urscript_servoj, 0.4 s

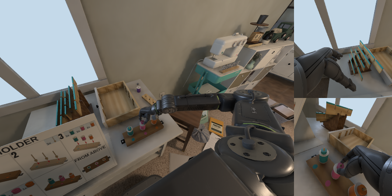R joints 53 70 -77 130 55 -40 52, 406 -144 104, -14 35 -92, 93 38 0, 8, tips 12 25 104, 13 52 106, 5 38 53, -8 36 47, -18 35 43. L joints 84 86 -59 113 90 -68 57, 490 343 371, 15 -48 -87, -96 -29 0, 81, tips 13 10 103, 18 -89 104, 3 -90 105, -11 -90 102, -24 -88 86. Torso joints 691. Base. Head -26 46. Camera 125 -35 603, 63 -31 -72, -44 -90 0
servoj([0.9282, 1.2220, -1.3422, 2.2666, 0.9567, -0.6969, 0.9049]) # right
rq_move(231) # right
set_thumb([0.012, 0.025, 0.104]) # right
set_index([0.013, 0.052, 0.106]) # right
set_middle([0.005, 0.038, 0.053]) # right
set_ring([-0.008, 0.036, 0.047]) # right
set_little([-0.018, 0.035, 0.043]) # right
servoj([1.4643, 1.4946, -1.0332, 1.9737, 1.5661, -1.1787, 0.9888]) # left
rq_move(0) # left
set_thumb([0.013, 0.010, 0.103]) # left
set_index([0.018, -0.089, 0.104]) # left
set_middle([0.003, -0.090, 0.105]) # left
set_ring([-0.011, -0.090, 0.102]) # left
set_little([-0.024, -0.088, 0.086]) # left
set_torso([0.691])
set_base([0.000, 0.000, 0.0000])
set_head([-0.4528, 0.7976])

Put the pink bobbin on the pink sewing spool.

servoj([0.9213, 1.2206, -1.3441, 2.2640, 0.9462, -0.6913, 0.9074]) # right
rq_move(255) # right
set_thumb([0.013, 0.036, 0.101]) # right
set_index([0.015, 0.040, 0.102]) # right
set_middle([0.003, -0.089, 0.105]) # left
set_base([0.000, 0.000, -0.0001])
set_head([-0.4557, 0.7972])
